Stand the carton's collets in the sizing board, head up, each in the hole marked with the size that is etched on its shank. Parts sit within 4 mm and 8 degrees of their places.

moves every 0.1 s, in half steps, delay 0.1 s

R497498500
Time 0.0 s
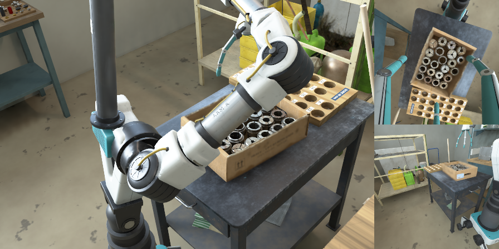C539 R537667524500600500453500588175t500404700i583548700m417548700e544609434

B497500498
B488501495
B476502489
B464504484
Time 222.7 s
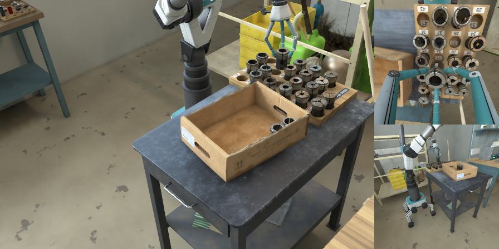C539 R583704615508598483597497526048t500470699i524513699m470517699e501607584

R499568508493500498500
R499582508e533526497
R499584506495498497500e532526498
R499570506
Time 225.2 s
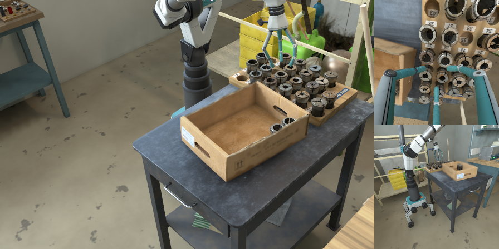C539 R580708602513597480592496538068t500460699i535519700m465520699e490611577

R472494374498466501500e413546449
R472498372497466502500e417548453
R473500373497466502500e425548460
R472498372496466501500e430546466
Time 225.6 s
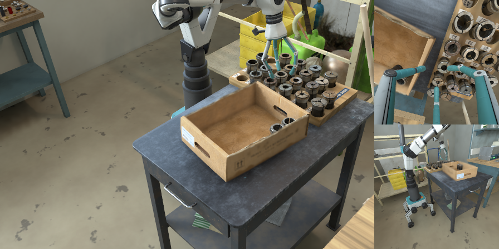C539 R576707580516597483583496556069t500460699i535520699m465520699e476618569

R473498373497466500500e434546471
R472498374497466500500e442546475
R472500372497466500500e450544479
R472498372497466500500e458540482
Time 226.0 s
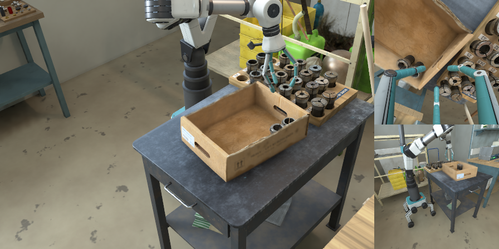C539 R571707557519597486570497571069t500459699i535520699m465520699e465626564

R472502374497468500500e469540484
R473508376497470500500e480538485
R476520389497478500500
R479530409498486501500
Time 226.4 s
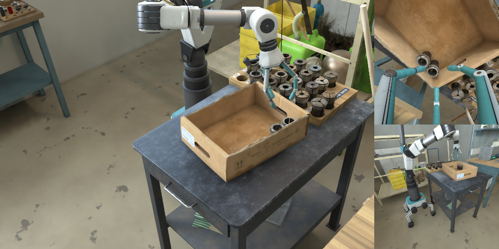C539 R566709535522597489555497583069t500459699i535520699m465520699e460632562

R488530443
R495524471
R499514493
hold
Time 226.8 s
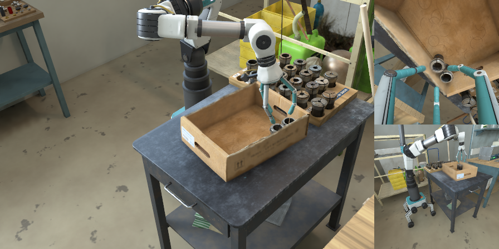C539 R564714525522597490552497586069t500459699i535520699m465520699e461636560

hold
hold
hold
R500506503
R498520504
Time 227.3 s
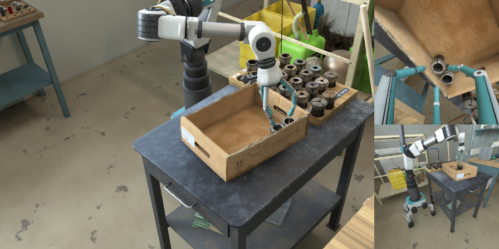C539 R564715525522597490552498585069t500459699i535520699m465520699e461636560

R498542504500502500500
R499560506499506498500e504524492
R499564506e502522493
R500556503
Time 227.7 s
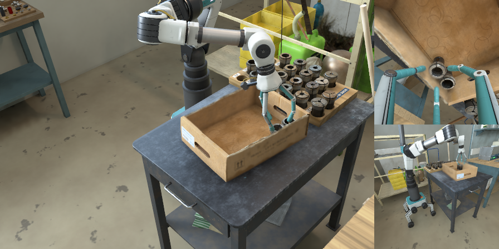C539 R564724525522597489554498584069t500459699i535520699m465520699e461639559

R500542503
R500532503t500502500i498499500m503499500
R500522503t500505499i494497499m506497499
R500514503500500500500t500511498i486492497m514492497
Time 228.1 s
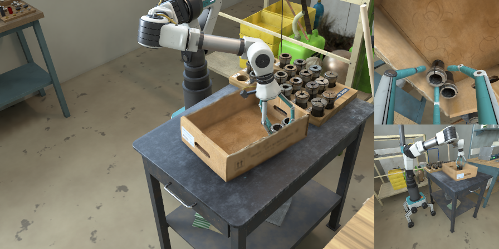C539 R564731525522597488554498584064t500462699i533519699m467520699e461641559

Rt500516497i480489495m520488495
Rt500497501i504503501m498500501
Rt500494502i509505503
Rt500505500i494497500m508495499
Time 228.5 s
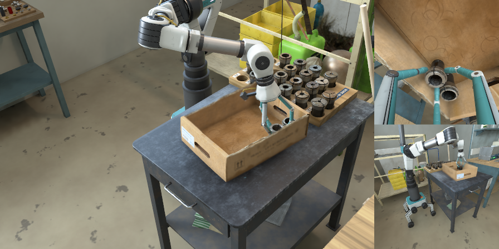C539 R564732525522597489554498584059t500464699i530517699m468519699e461642559

Rt500516496i479488495m520488495
Rt500523494i471483491m527484492
Rt500518495i479488493m523485493
R500488503t500518496i478487493m524485493
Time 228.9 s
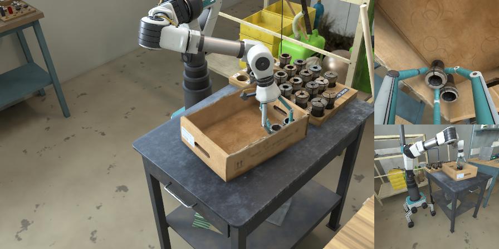C539 R564732525522597489554498584049t500469698i524514698m472517699e461642559

R500476503
R500452503m524484492
R501424504i477487492m523484492e498476507
R500394503e494462512
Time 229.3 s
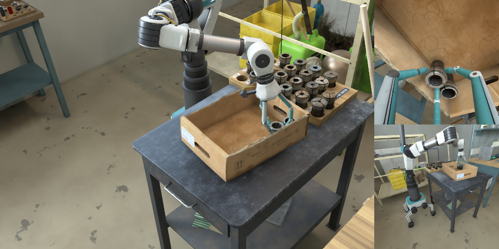C539 R564727525522597489554498584049t500469698i524514698m473517699e460640559

R501374504e498456514
R501370517500504500500e501456514
R505380542501510502500e504452518
R512400573501516502500e506454518
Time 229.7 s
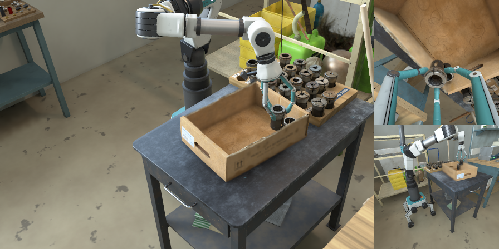C539 R564706527522597489556497583048t500469698i524514698m473517699e460632562

R517428602501520502500e509456518
R520456622501524502500e514460517
R520478632501524502500m522483492e519460518
R520488635501526502500
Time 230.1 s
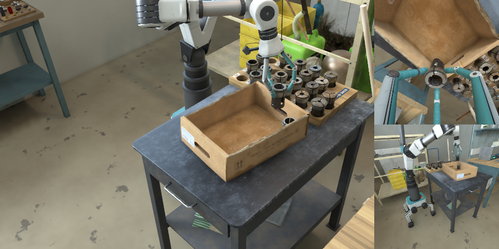C539 R567697545519597486566497575048t500469698i524514698m473517699e462624565

R520494635501526502500
R520496635501526502500
R522496633504524502500e547462524
R520494635504524502500e551458529
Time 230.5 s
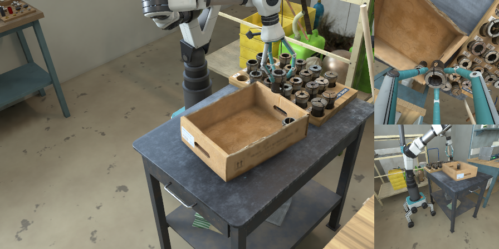C539 R571697568516597484577498564048t500468698i524514698m472516699e469617569

R520494635503526500500e557456534
R520494635501526502500e563456537
R520496635501526502500e566456542
R522496633503524500500e571458548
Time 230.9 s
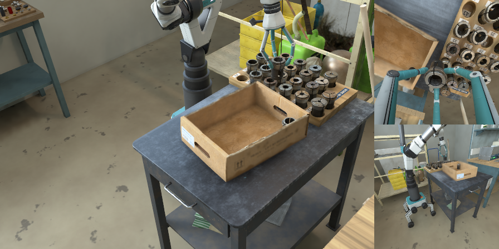C539 R574697591513598483586498551048t500468698i524514698m472516699e480608576

R522496633503524500500e568460551
R522496633503526500500e572462555
R520496635503526500500e571464561
R520496635503524500500e573468567
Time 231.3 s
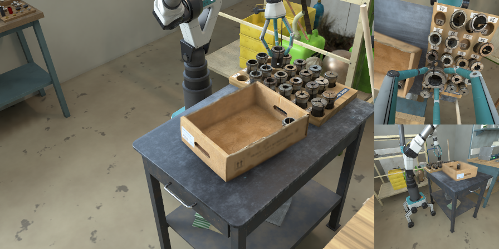C539 R578697613510598482593498537048t500468698i524514698m472516699e493600586

R520500635503522500500e573472570
R520508625501516502500i479486493m523483492e571480566
R517520609501512502500e564488559
R512526583
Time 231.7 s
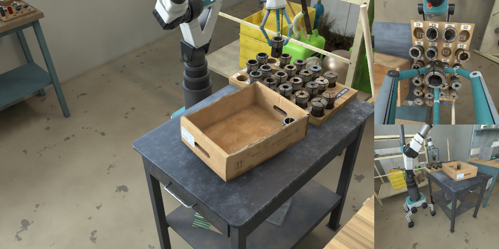C539 R582699635507598482596498527048t500468698i524514698m472516699e506596599

R506526549
R501516524
R499508508
hold
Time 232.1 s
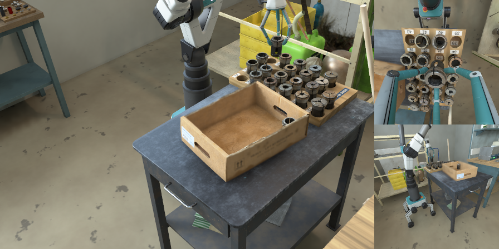C539 R583703641507598482597498526048t500468698i524514698m472516699e510596602

hold
hold
hold
R501510504499500498500
R501530507498500497500
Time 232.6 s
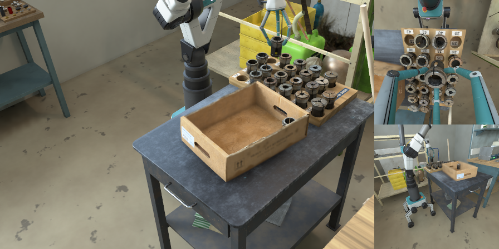C539 R583703641507598482597498526048t500468698i524514698m472516699e511597602

R500564510493500495500e531510516
R500590510491500495500e546514525
R499594508492498496500e548518525
R499584506
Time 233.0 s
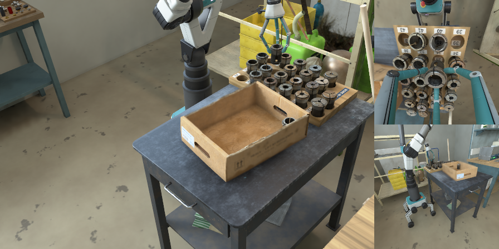C539 R583717642509597478597497526048t500468699i524514698m472516699e517599606

R498566504
R500552503
R498542504
R500536503
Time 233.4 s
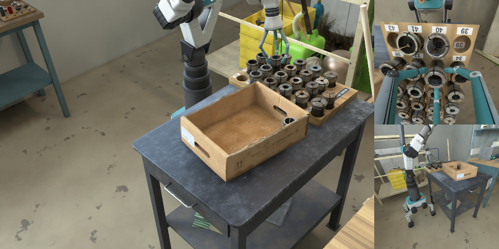C539 R583728642510597478596496526048t500468699i524514698m472516699e523603607

R500522503m522482492
hold
hold
hold
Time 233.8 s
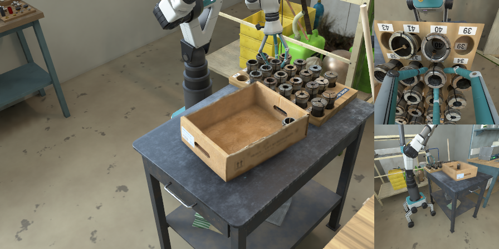C539 R583731642510597478596496526048t500468699i524513698m472515699e524604607

R500498503t500514497i484490495m517487495
R500496503499502498500t500505499i495497499m506496499
R500484503t500499500i501500500m499500500
R500466503t500499500i501501500m499501500
R500436503t500499500i501501500m498500500e470476498
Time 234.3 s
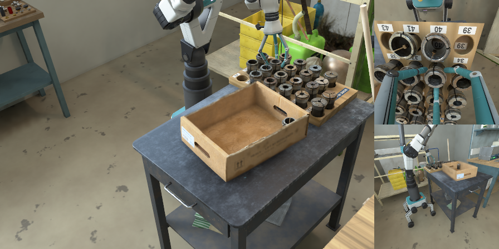C539 R583729642510597477597496526055t500465699i527515699m470517699e523603607

R499412498498498501500m500499500e455466495
R498396478500494500500t500498500i501501500m498501500e436466477
R496398453500490500500t500495500i508504500m496503500
R493422414502482499500i508505500m496504500
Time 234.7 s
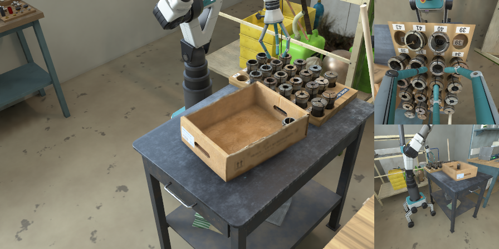C539 R583714638511597478596495529059t500463699i529516699m468517699e513597603

R490450388502474499500
R489476371502470499500e409530404
R490488365502468499500e411538410
R490494365502466499500e413546416
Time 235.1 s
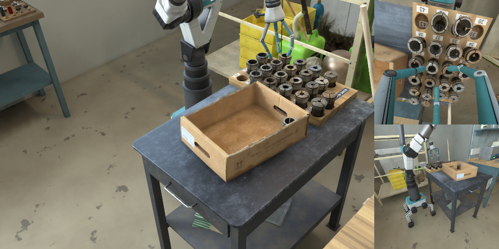C539 R581707617516597482590494544067t500460699i534520699m466520699e497601588

R491498367500466497500t500499500e414552420
R490500365500466497500e414556428
R490500365500468497500
R490498365502468499500
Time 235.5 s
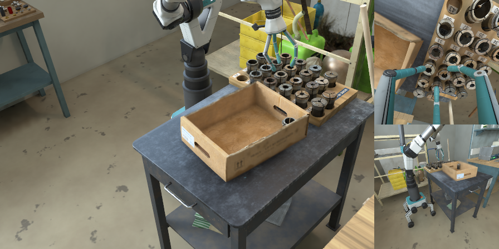C539 R580707594521597487579492561067t500460699i534520699m466520699e482610575

R490498365502466499500
R491498364502466499500e445556459
R491498364502466499500e455552466
R491498364502466499500e468548472
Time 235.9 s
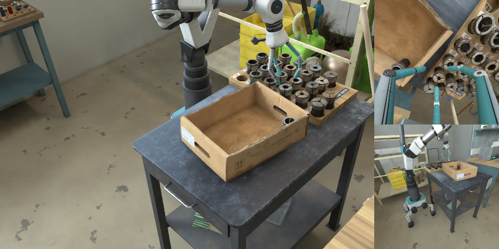C539 R578707570523597493565490575067t500460699i534520699m466520699e471620567

R493498365502466499500
R493502365502468499500
R492506368502472499500
R492518381500478500500
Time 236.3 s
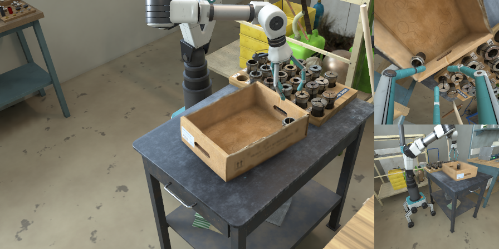C539 R577708547525597500550487586067t500460699i534520699m466520699e469629563

R493530401500486500500e517538486
R496532437
R498526468
R500512490
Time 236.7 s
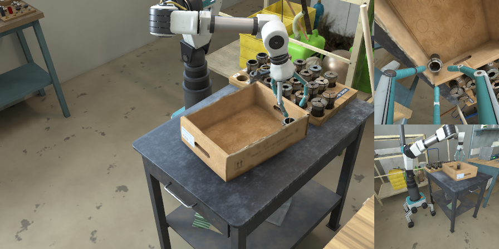C539 R576713533524597503544487589067t500460699i534520699m466520699e471634561

hold
R500500503
hold
hold
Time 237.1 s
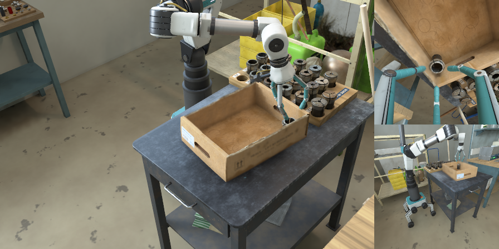C539 R576714533524597502544487589067t500460699i534520699m466520699e471634561

hold
R501508504
R501520504
R499542506
R501558504498500501500e508524491
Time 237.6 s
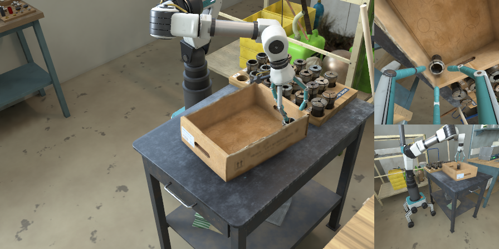C539 R576718533524597502544487589067t500460699i534520699m466520699e471636560

R500564503e507524492
R501558504
R500544503
R500534503t500502500i499499500m501499500
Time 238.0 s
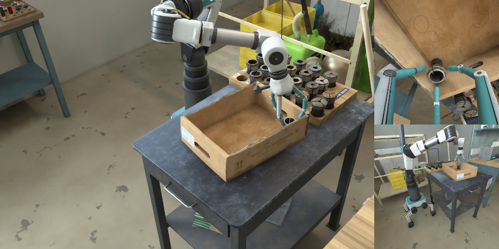C539 R576728533524597501544488589067t500460699i534520699m466520699e472639559

R500520503t500503500i496498500m504498500
R498514504t500509499i488493498m512493498
Rt500514498i481489496m520489496
Rt500498501i503502501m500500501
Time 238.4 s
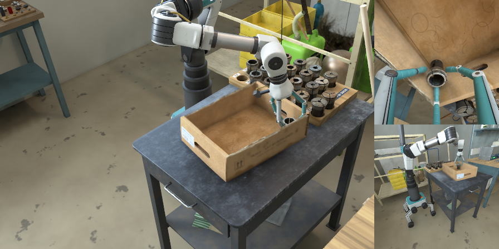C539 R576732533524597501544488589051t500467698i526515698m471516699e472641559

Ri508505502
R500498503t500500501i499499501m503499500
Rt500513498i484491497m516491496
Rt500521496i473484493m525485493
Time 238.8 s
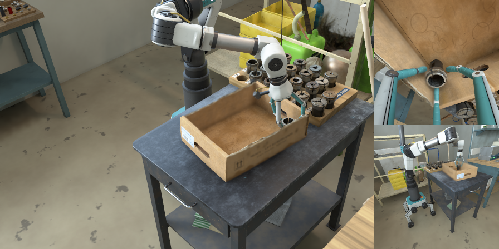C539 R576732533524597501544488589051t500468699i526515699m472517699e472641559

Rt500519495i476486492m525485492
R500494503t500517495
R500482503t500518495i477486492m525486492
R500466503i476486492
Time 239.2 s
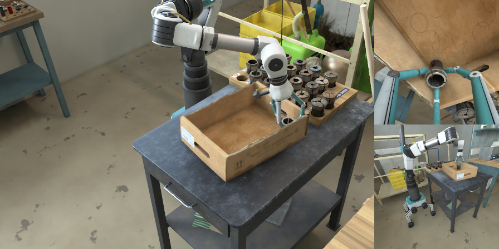C539 R576732533524597501544488589048t500469698i525514699m473516699e472641559

R500434503e497478505
R500406503e496466511
R501380504e500458513
R500368510500498500500e500456516
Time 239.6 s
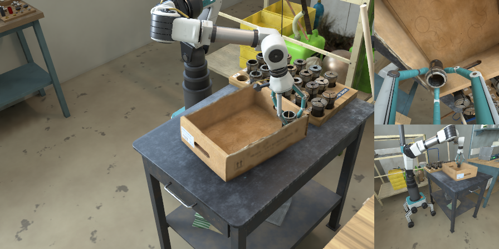C539 R576719533524597501544488589048t500470698i525514699m473516699e471635561

R500374533500496500500e496452518
R501390563500494500500
R504420599498492501500
R505448622500490503500
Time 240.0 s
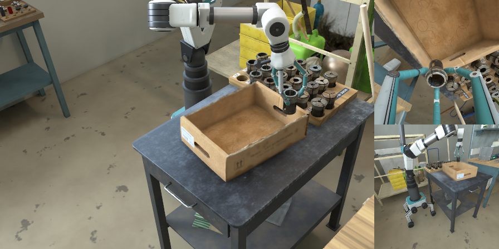C539 R576700541524597502542488590048t500470698i525514699m473516699e469627564

R505474632500488503500e496476511
R506488636501488502500e499476511
R504492637501488502500e504476512
R505496639501488502500e510476513
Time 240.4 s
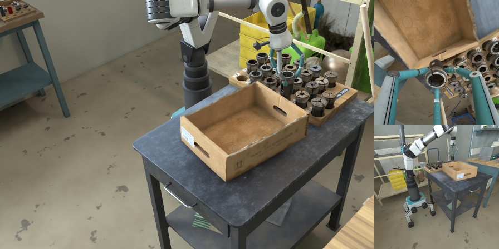C539 R577697564523597503536489593048t500470698i525515699m473516699e469622566

R505496639501488502500e516478513
R505496639501488502500e521478514
R505494639501486502500e528476516
R504494637501486502500e533474519
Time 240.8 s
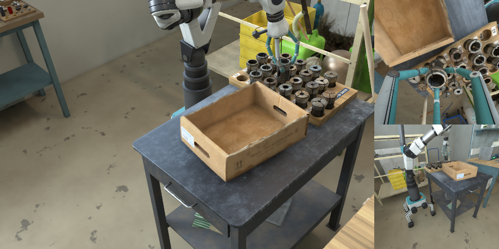C539 R579697588521598505529489595048t500470698i525515699m473516699e473617569

R505496639501488502500e541472523
R504496637501488502500e543472525
R506496636500488500500e548472528
R504496637500488500500e552470533
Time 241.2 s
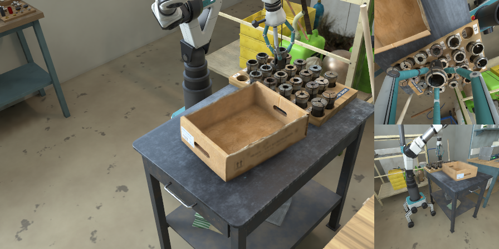C539 R580697611520598506522489597048t500470698i525515699m473516699e481611574

R505496639501488502500e558470538
R505496639501488502500e562470543
R505494639500488503500i476485491e564472546
R504496637500488503500e567472552
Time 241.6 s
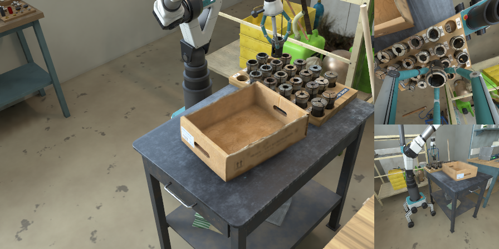C539 R581697635519598507515490598048t500470698i525514699m473516699e492605582

R504500637501488502500e568474556
R504504634500490500500e567476559
R503514623500492500500e564482559
R504524604e558488554
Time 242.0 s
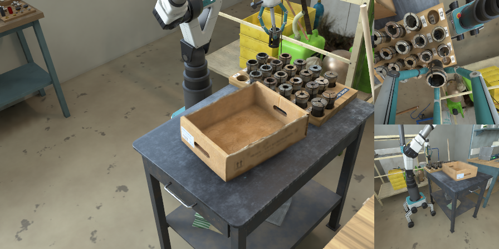C539 R582698658518598508509491599048t500469698i525514699m473516699e504600593

R502528570e541496536
R500524538e524502517
R498514514e510504503
R499504506
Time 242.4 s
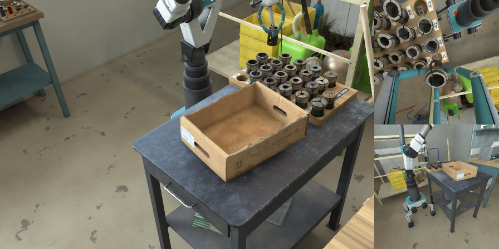C539 R582703667517598508508490599048t500469698i525514699m474516699e510599599

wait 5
R500498503
hold
hold
R498508501
